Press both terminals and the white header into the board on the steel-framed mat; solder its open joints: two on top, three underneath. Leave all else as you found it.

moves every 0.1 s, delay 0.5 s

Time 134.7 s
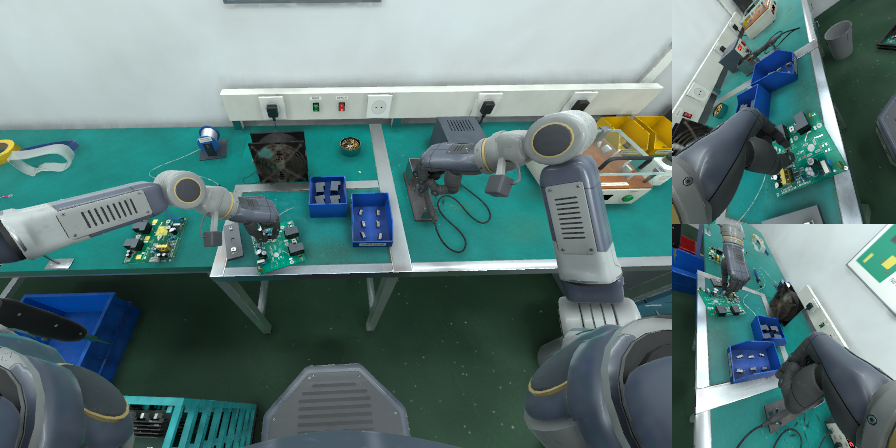C554 R544602346489599508422486561000t521544580i517546624m506543574r490540566l478539560e600604277 L457637341500600500408500461000t515464625i516442626m507455564r490459558l478459552e380560282 E498554

L500505498e501499502
L500510496e502502503
L500511497e502508502
L500510498e502508502
L499508499e502506502
L500506499
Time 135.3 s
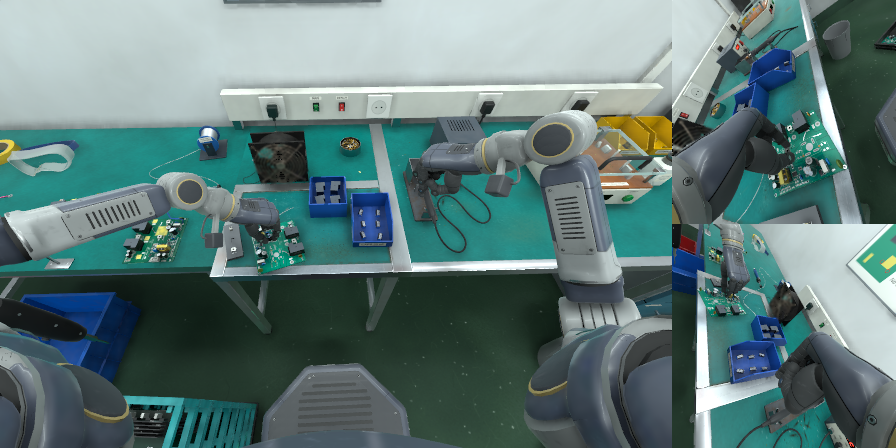C554 R544602346489599508422486561000t521544580i517546624m506543574r490540566l478539560e600604277 L456638341500600500408500461000t515464625i516442626m507455564r490459558l478459552e380560282 E498554

L500503500t503490497i501509497r500499500
L500501501
L500500500
L501500499
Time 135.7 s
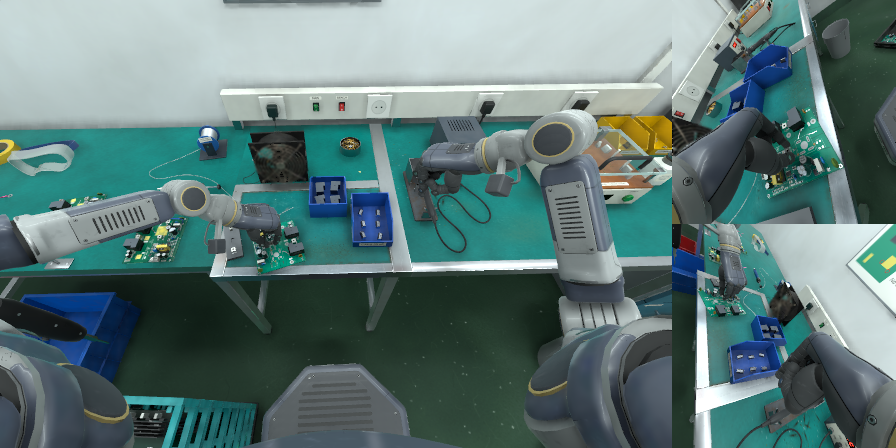C554 R544602346489599508422486561000t521544580i517546624m506543574r490540566l478539560e600604277 L456643340500600500408500461000t515464625i516442626m507455564r490459558l478459552e380562282 E498554

L501500498
L500499497t500490497
L499499498
L498500499
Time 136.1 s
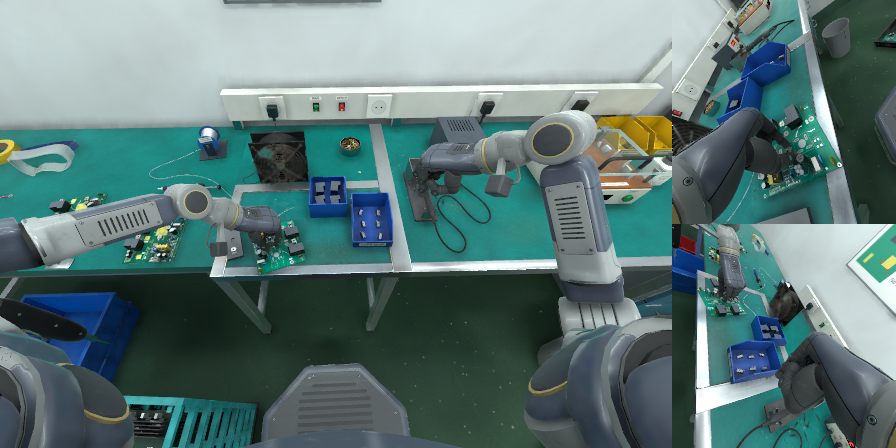C554 R544602346489599508422486561000t521544580i517546624m506543574r490540566l478539560e600604277 L456644341500600500408500461000t517464625i516442626m507455564r490458558l478459552e380563283 E498554

L499500500
L500500500t500492498i501507498
Lt500497499i500502499
Lt500501500i500499500
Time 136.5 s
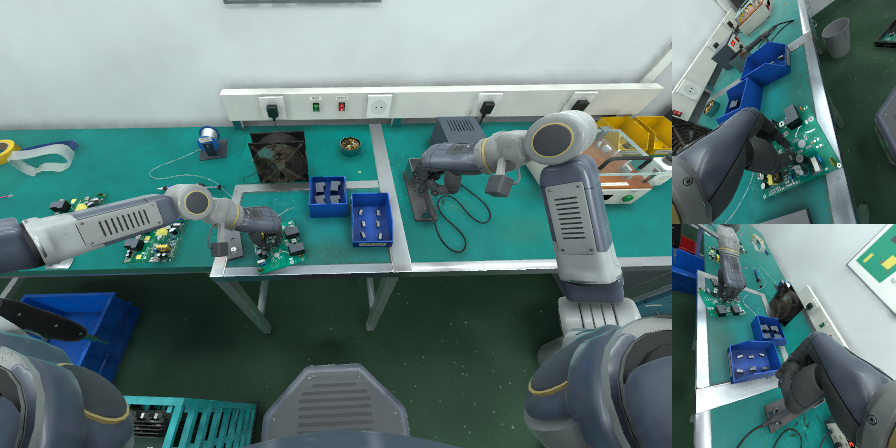C554 R544602346489599508422486561000t521544580i517546624m506543574r490540566l478539560e600604277 L457644340500600500408500461000t517464625i516442626m507455564r490458558l478459552e380563282 E498554

Lt500502500i500498500
Lt500503500i499497500
Lt500504500i499496500
Lt499503499m500499503r500502503l500502502
